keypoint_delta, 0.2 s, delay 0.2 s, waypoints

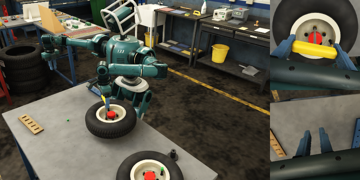R -577 679 1394, 0 100 -1, 65 0 76, 20. L -164 700 1004, -1 100 0, -42 0 91, 84. Base. Camera 922, 0 53 85, 100 -1 0

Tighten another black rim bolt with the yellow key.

R500500500 L500492500500500490500500511 B500500500
